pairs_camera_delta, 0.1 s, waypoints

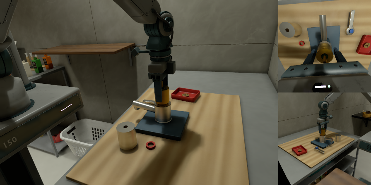R 78 5 610, 9 91 41, 39 -41 82, 61. Base. Camera 392, -10 -91 -40

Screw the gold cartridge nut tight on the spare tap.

position x=+0 y=+1 z=+0 rotation rx=+0.5 ry=+0.6 rz=+0.2 grip=-51 | base forward=+0 left=+0 turn_left=+0.0
